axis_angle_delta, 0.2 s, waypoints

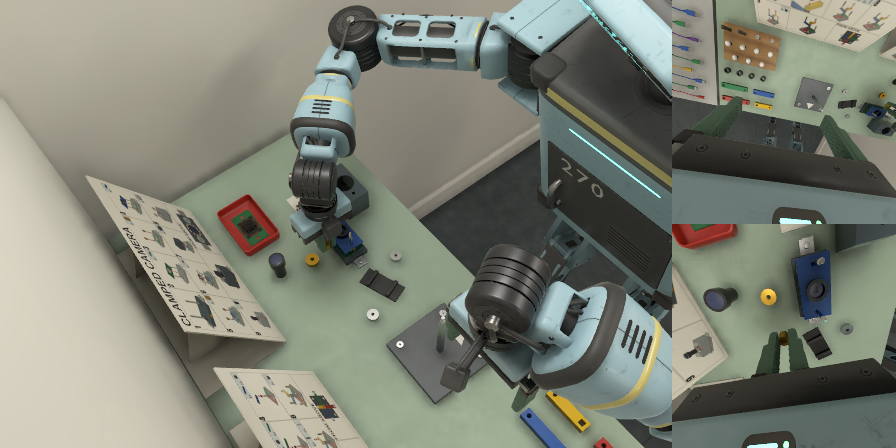R 460 -334 114, 1 0 -100, -100 0 -1, 13. L 485 116 406, 0 0 -100, 0 -100 0, 110. Base. Camera 761 294 1208, -26 -50 -83, -81 58 -9

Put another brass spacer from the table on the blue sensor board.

right position: -4.6 -0.3 0.7; rotation: 0.21 0.98 0.01 0.6; gripper: 0.0
left position: 0.0 0.0 0.0
base: 0.0 0.0 0.0
